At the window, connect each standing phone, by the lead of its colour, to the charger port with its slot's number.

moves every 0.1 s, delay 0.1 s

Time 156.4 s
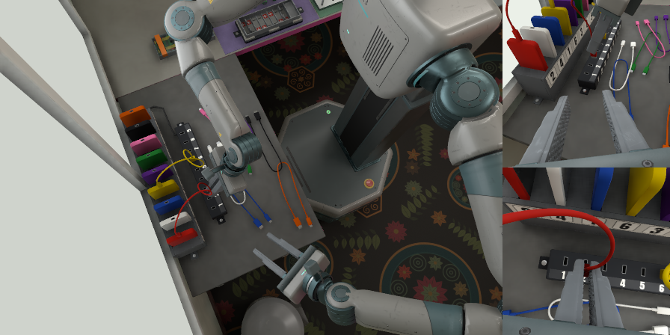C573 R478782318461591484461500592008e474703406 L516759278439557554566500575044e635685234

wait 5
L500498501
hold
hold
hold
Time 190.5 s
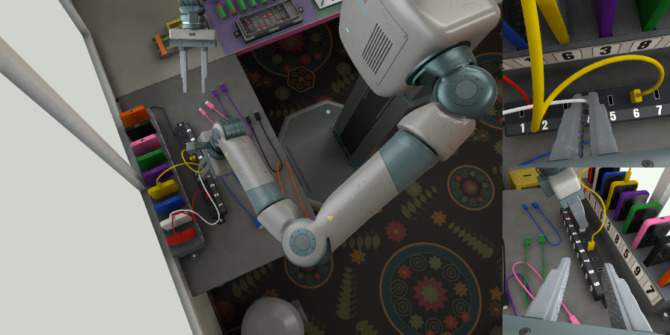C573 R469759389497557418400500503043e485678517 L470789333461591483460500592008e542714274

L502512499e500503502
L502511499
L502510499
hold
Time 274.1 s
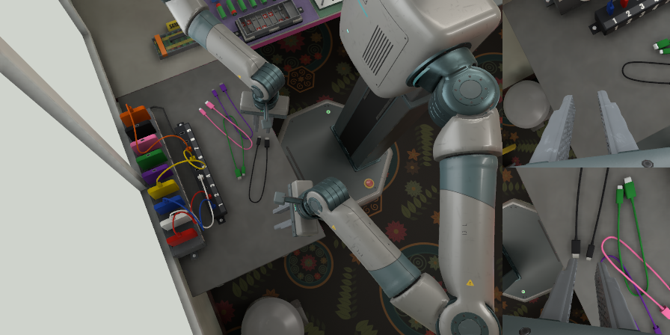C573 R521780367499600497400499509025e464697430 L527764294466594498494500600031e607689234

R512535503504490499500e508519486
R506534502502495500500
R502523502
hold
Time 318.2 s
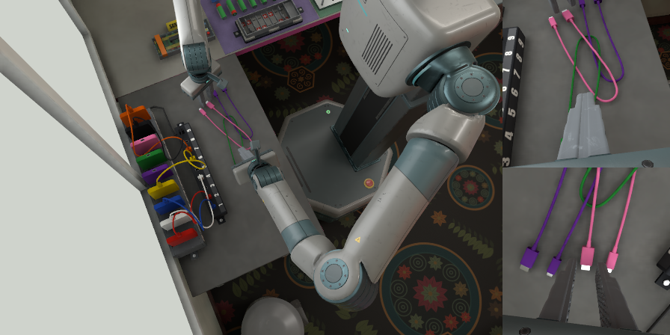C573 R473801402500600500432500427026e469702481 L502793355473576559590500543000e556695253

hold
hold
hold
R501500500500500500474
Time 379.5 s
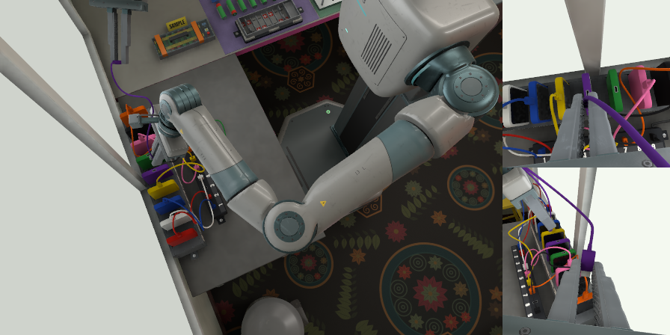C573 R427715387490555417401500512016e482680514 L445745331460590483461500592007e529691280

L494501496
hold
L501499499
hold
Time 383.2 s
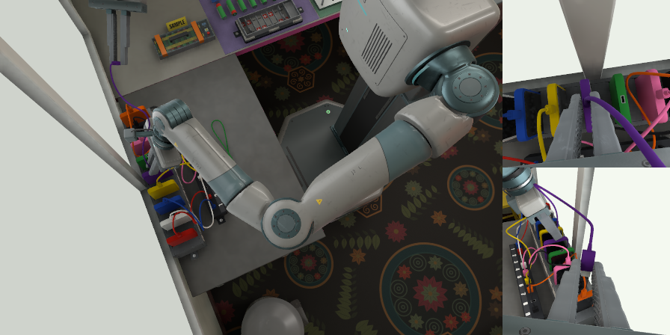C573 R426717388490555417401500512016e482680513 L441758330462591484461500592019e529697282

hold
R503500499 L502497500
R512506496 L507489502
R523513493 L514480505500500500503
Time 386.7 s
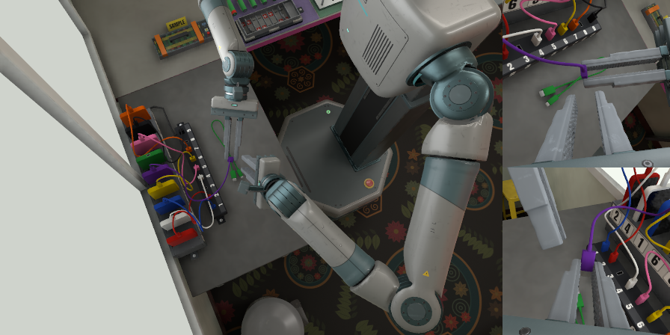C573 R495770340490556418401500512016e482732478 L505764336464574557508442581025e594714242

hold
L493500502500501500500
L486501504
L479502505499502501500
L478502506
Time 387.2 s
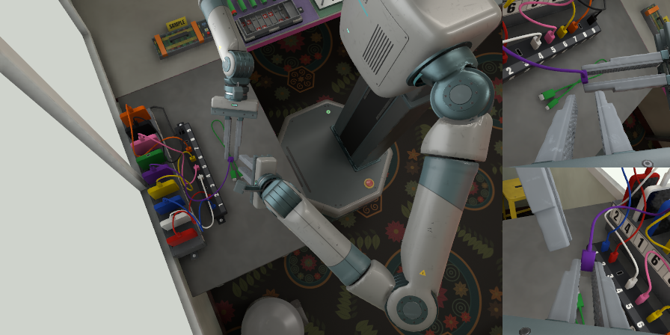C573 R495770340490556418401500512016e482732478 L502765336465574557509442581025e591714243

L478502506499502501500e477501507
L481501505
L487500503
hold
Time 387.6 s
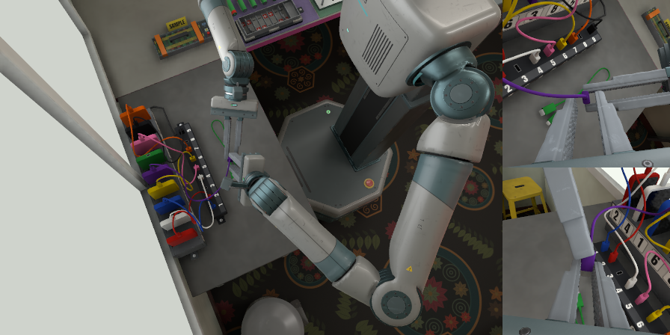C573 R495770340490556418401500512016e482732478 L495765338465574557511443581025e584715245

L499500501499500500500
L501499501499500500475
L501499501
hold
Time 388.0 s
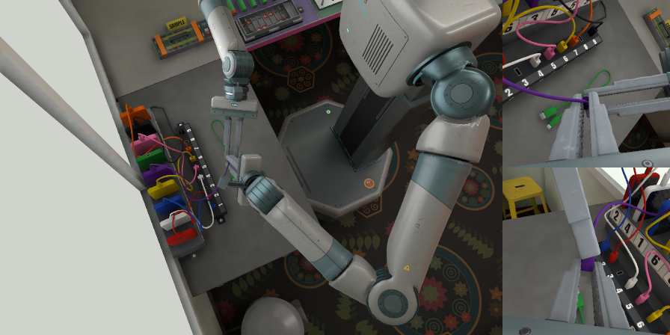C573 R495770340490556418401500512016e482732478 L494765338465575557511443581008e583715246

hold
R501499500500500501514
hold
hold
hold
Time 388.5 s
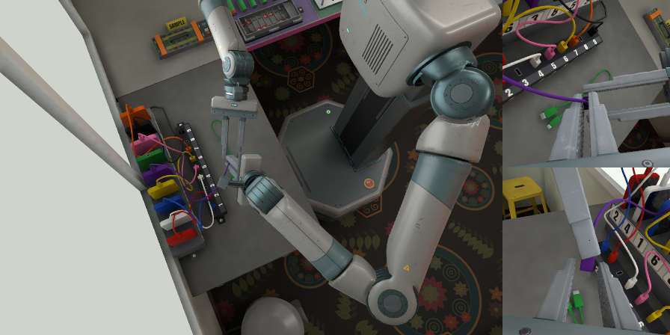C573 R495770340490556418401500512030e482732478 L494766338465575557511443582008e583715246

R501498502
R502493510e496491508
R502487521
R499480534500499500500
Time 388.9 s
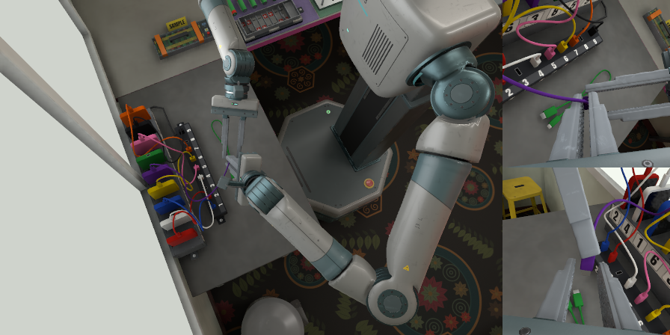C573 R496769342490556418401500512030e482732479 L494766338465575557511443582008e583715246

R494477544500499500505 L501500501
R484478549500498500500 L497503499495496500500
R475484550500497500504 L493507496490492500500
R466489549501496499500 L490509494486488500500
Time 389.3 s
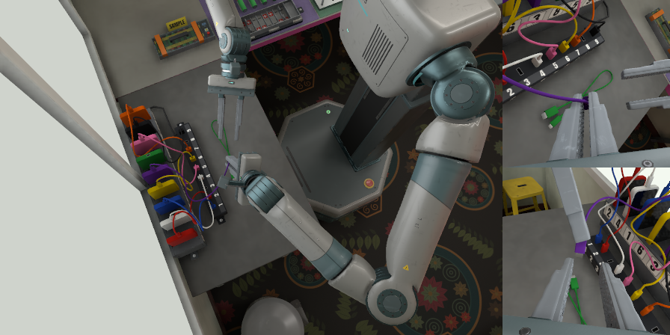C573 R492762358491556418401499510039e482718497 L493767338463577552508447584008e582715246

R462493548501496499504 L488511491484487499500
R461493546501496500500 L487511491483486499500
R462494543500496500500e503442532 L487510490483485498500
R468495536500497500500 L488510490482484498500
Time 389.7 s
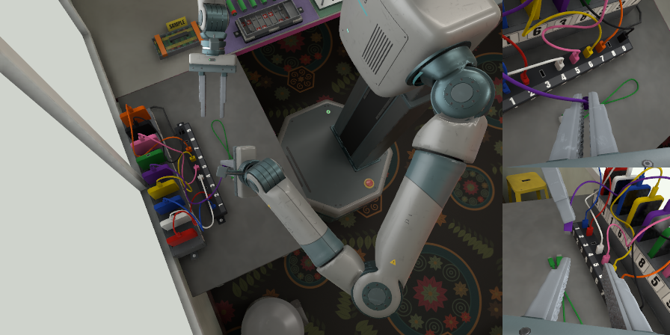C573 R481760372495557418400500506043e484705508 L490770335458584534496461592008e576716249

R475495528500498500500 L488510490482484498500
R486497516 L488510490483485498500
R494498507 L488510490483485497500
L487511488483485497500
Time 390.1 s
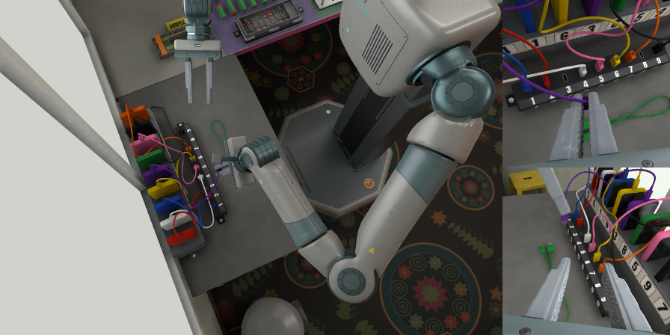C573 R473759381497557418400500503043e485690515 L485774332457590509478480596008e565718256

L484513487484485496500
L482514487488488497500e470501524
L479514487492492498500
L480514488
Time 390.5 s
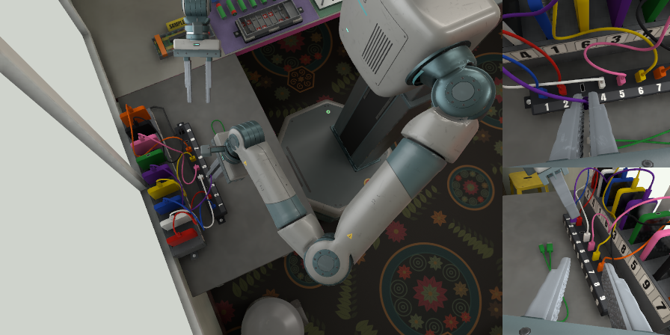C573 R472759381497557418400500503043e485690515 L478779328461591486462498593008e552720267

R502499499 L482512490
L488508493
hold
hold
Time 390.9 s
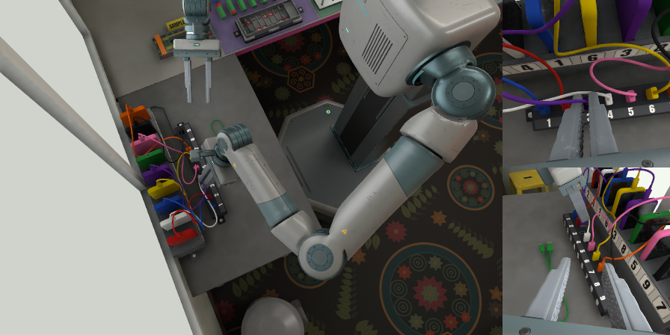C573 R472759381497557418400500503043e485690515 L473783325461591484461500592008e551720268

hold
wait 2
R502499499
R503499498 L502500499
hold
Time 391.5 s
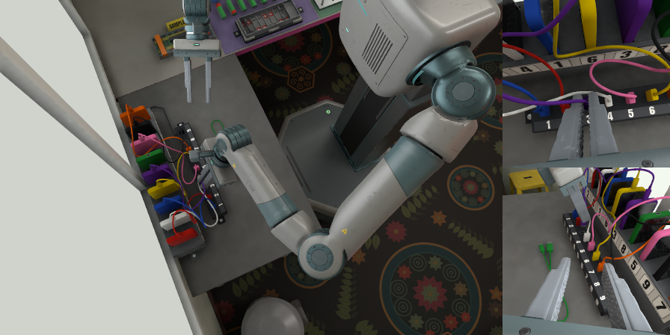C573 R472759381497557418400500503043e485690515 L473783325461591484461499592008e551720268

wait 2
L501499499
L501500499
L501506499
L501513499
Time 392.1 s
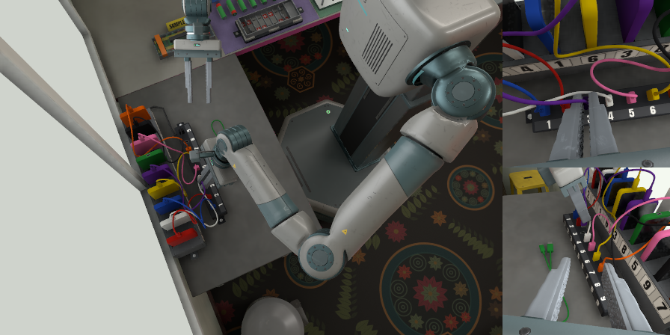C573 R473759381497557418400500503043e485690515 L473783325461591484461499592008e551720268

L501516499
L501514499500500500500
L501511500
L502509500
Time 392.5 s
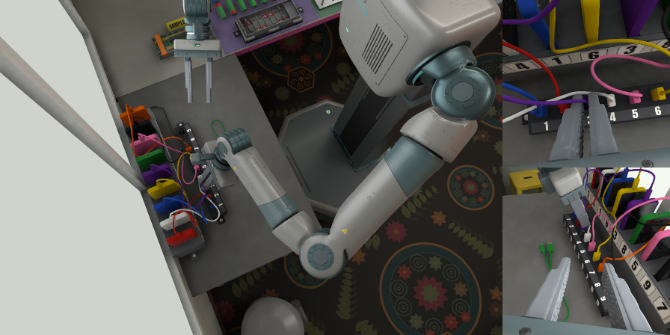C573 R473759381497557418400500503043e485690515 L473788325461591484461499592008e552723269

L502509500
L502510500
L501512499500500499500
L501514499
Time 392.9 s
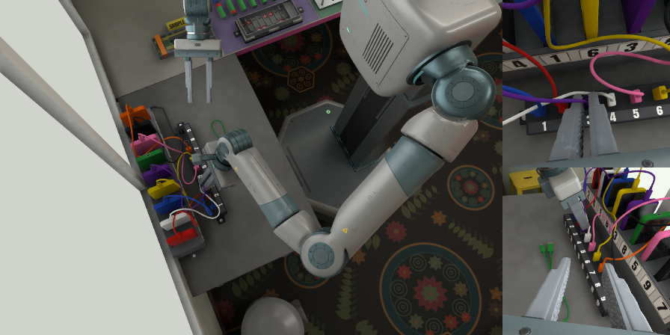C573 R473759381497557418400500503043e485690515 L473789325460590484461500592008e552724269

L501513499
hold
hold
hold
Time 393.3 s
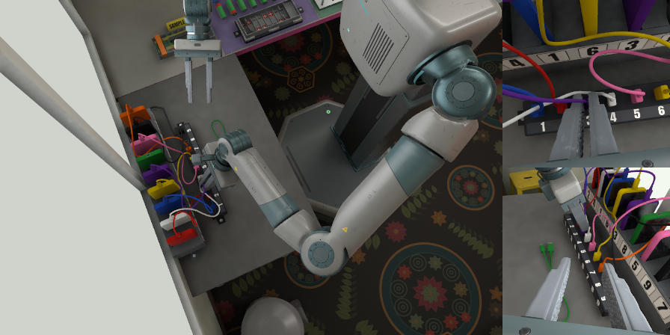C573 R473759381497557418400500503043e484690515 L473791325461591484461500592008e552725270

hold
L502504499
L502500499e498497499
L502498499
L501497499
hold
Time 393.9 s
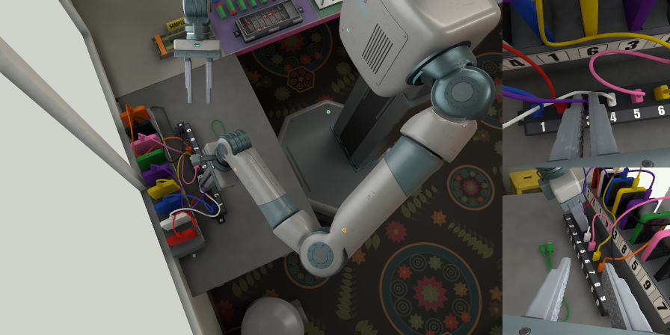C573 R472759381497557418400500503043e485690515 L473791325461591484461500592008e552724269

hold
hold
R502499499
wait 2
L502499499
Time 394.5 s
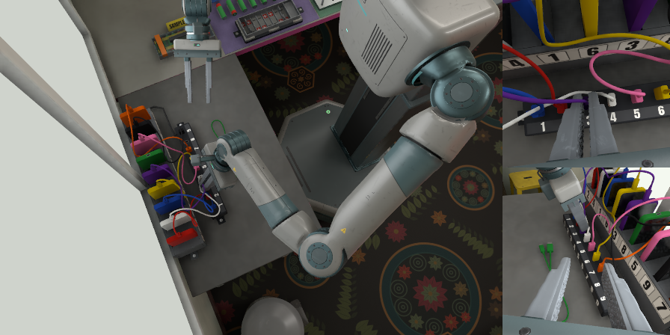C573 R472759381497557418400500503043e485690515 L473791325462591484461500592008e552724269

L502500499
L502501499
L502501499499500500511
hold
L501500500500500500500
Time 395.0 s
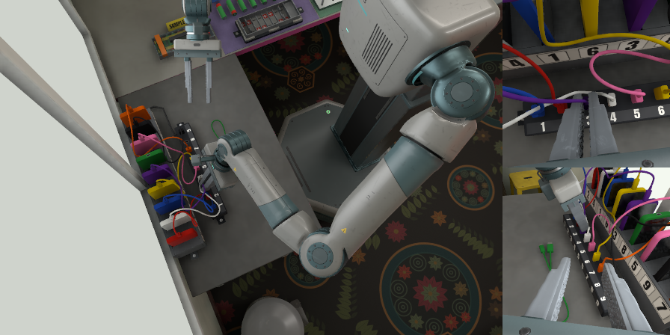C573 R473759381497557418400500503043e485690515 L473791325461591484461500592018e552724269

hold
R502499501 L502498501
R502501507504504500500 L507491502
R502502514508509500497 L514482505500500500503
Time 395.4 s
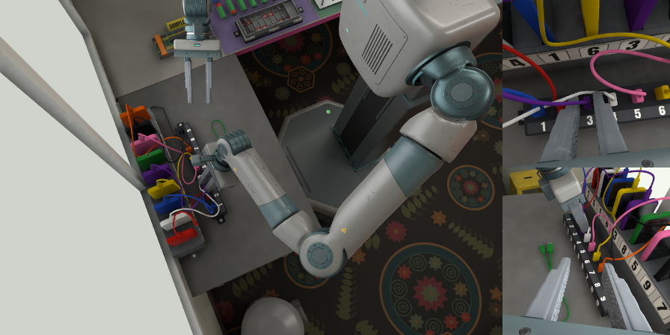C573 R473759381497557418400500503043e485690515 L473791325461591484461500592019e552724269

R501503521511514499500 L527478512
R500503525513517499500 L540478518500500500503e504498495
R500503527513518498500 L551483523500502499500e507502496
R500503527514518498497 L554488523500504499500e508503496
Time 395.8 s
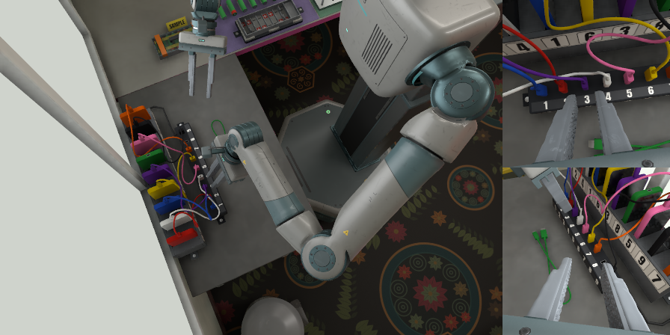C573 R473761389485569429402500521040e489693519 L485783330461591484462500592024e554723267

R501504527514518497500 L547494521501510497500
R501504527514518496500 L536499516502516495500
R502503528513518495500 L523502510502520494500
R502503528513518494496 L513503506501522494500
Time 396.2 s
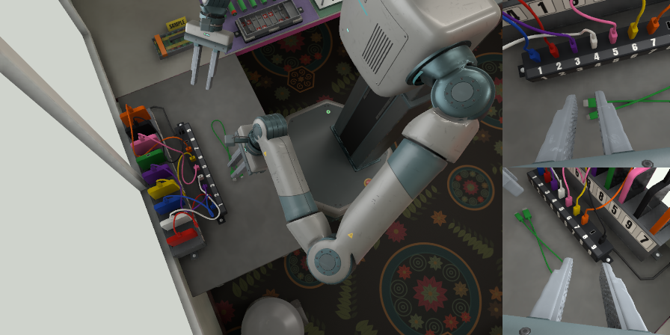C573 R473762397476578442408500539037e489693519 L497782336462592489473500596024e556724266

R503503528513518494500 L506504503501522494500
R503503528513518493500 L504504503501523494500
R503503528512518492500 L503505501501522493500
R503503528511518492497 L503505501500523493500
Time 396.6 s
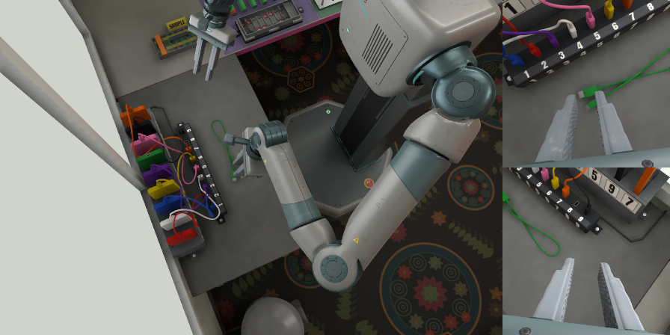C573 R474763408472588462419500559033e487692518 L499784337469595500502500600024e559719261

R504502526510516492500 L503504501500523494500e496482494
R505502522509514493500 L503504501499523494500e495484495
R505501514 L504504500499522494500e494485497
L504504500498522494500
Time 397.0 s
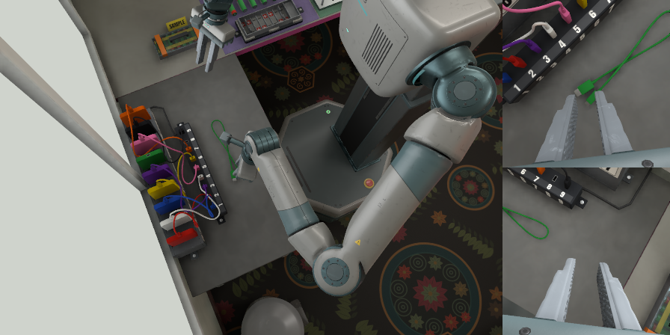C573 R475764416475593475430500572030e486691516 L500786337477597507528500596024e557714259

R502499502 L504504500498522494500
L504504500498523494500
L503504500497523495500
L503504499497523495500
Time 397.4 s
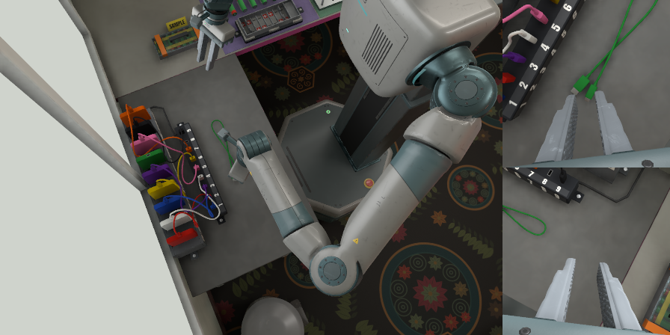C573 R475764416475594476431500572030e486691516 L501787337485598509549500587024e555711259

L503504499496522495500
R501499500500501500500 L503504499496522495497
L503504499496522496497
L504504498496523496500
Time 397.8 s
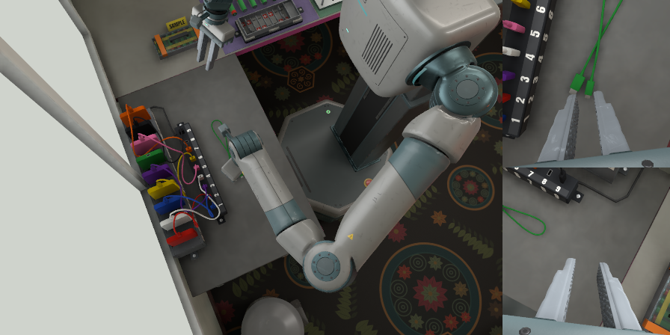C573 R475764416475594476431500573030e486691516 L501789337493599507570500571021e552708261

L503504498495523496500
R502499499 L503504498495522496500
L502504498495520497500
L503503499496518498500e488492508
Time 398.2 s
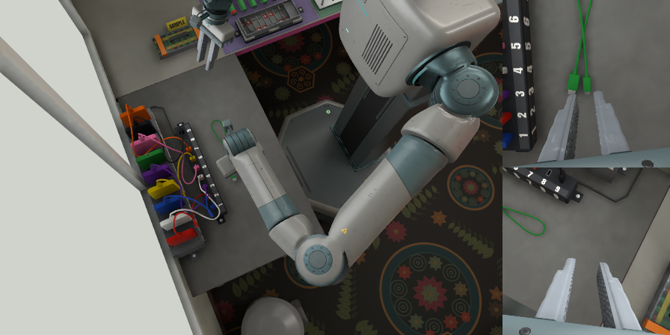C573 R475764416475594476432500573030e486691516 L502791337499600503588500548021e547705264

L502502498497512499500
hold
hold
hold
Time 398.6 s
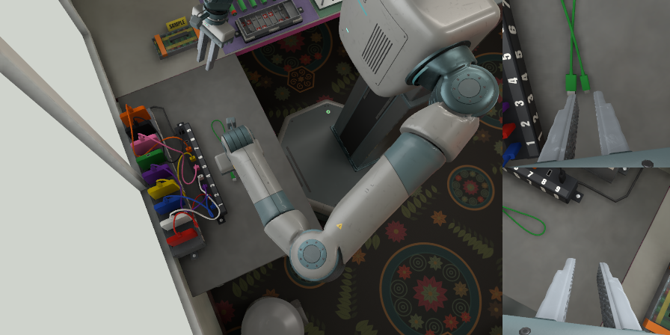C573 R475764416475594476432500573030e486691516 L502791336500600500592500539021e545704265

hold
L504508495500498500500
L507517491500496500500
L510525488500495500500
L510527488500495500500
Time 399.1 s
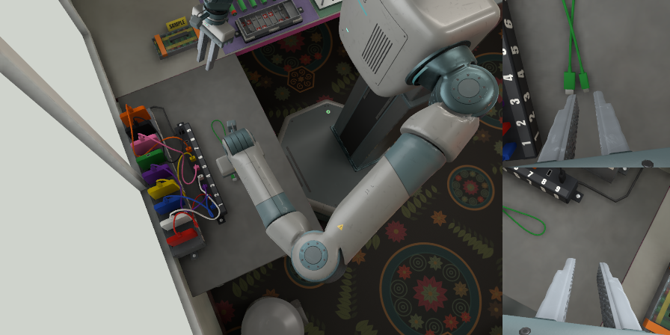C573 R475764416475594476432500573030e486691516 L503796334500600500591500542021e547706264

L506524492500496500500
L503519498
L499512505
L497506509
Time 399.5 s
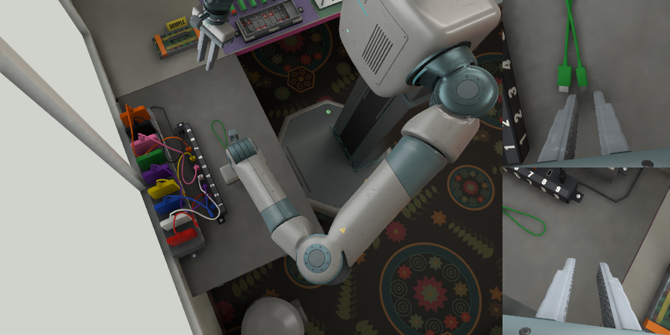C573 R475764416475594476432500573030e486691516 L505803332501600500589499545021e549710264

L495502510
L495500509
L497499507
hold
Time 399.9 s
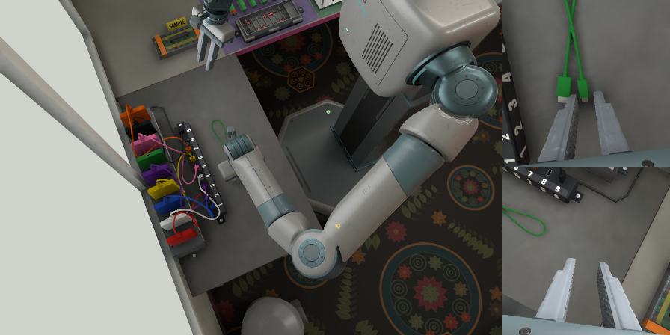C573 R475764416475594476432500573030e486691516 L503804336501600500589500545021e546712267

hold
L501499500500500501479
hold
hold
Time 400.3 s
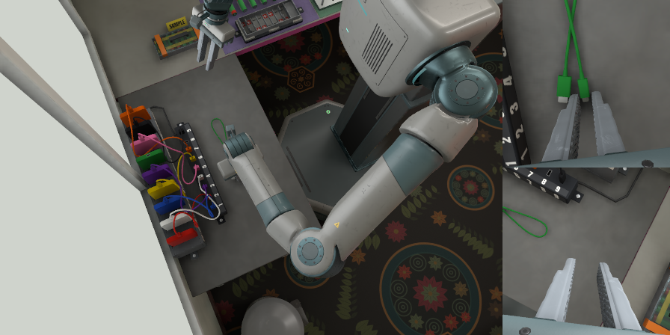C573 R475764416475594476432500573030e486691516 L503804336500600500589500545011e546712268

hold
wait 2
L501486500
L501472499
L501458499501500500500
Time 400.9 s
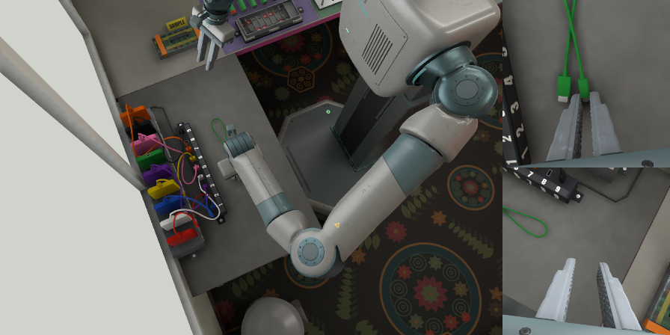C573 R475764416475594476432500573030e486691516 L503802336500600500589500545011e546712267

L503451498503499501500e503473486
L504446498507496504500e514472477
L505444496512493506500e527474469
L506445494516491509500
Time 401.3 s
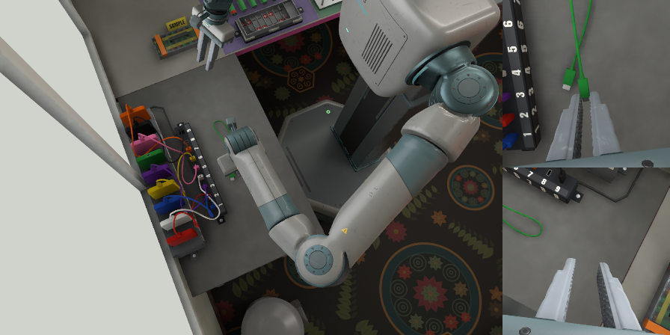C573 R475764416475594476432500573030e486691516 L503783336496600506588501548011e550701260

L507447493518490511500
L507449493518490512500
R502500498500499500504 L507449493519490513500
R506501487500497500500 L506450493518490513500
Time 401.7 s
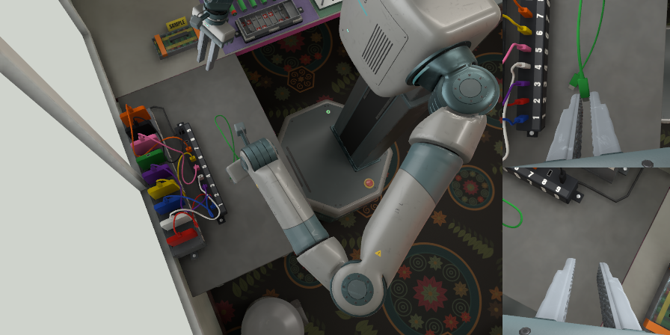C573 R475764416475594476432500573030e486691516 L505768334484596523582501557011e562697250

R511503472500494501505e481510471 L506449493518490514500
R518506453499491501500e472516453 L506449492517490515500
R522508441499489502506e467519440 L506449491517490516500
R525508433498488502500 L506448490517489516500
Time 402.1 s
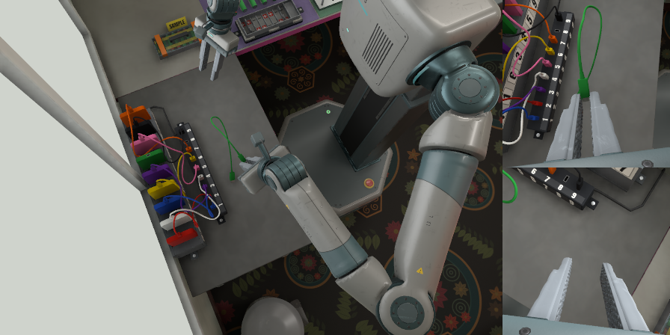C573 R478766406476594474427500568045e481694509 L506751331465586538575500566011e581694240

R527508431498487502505 L506448490516489516500
R528508431498486501500 L506447490516490517500
R528509431498486501506e482521427 L506446491515490517500
R527509431497486501500e487518428 L504444492512492515500
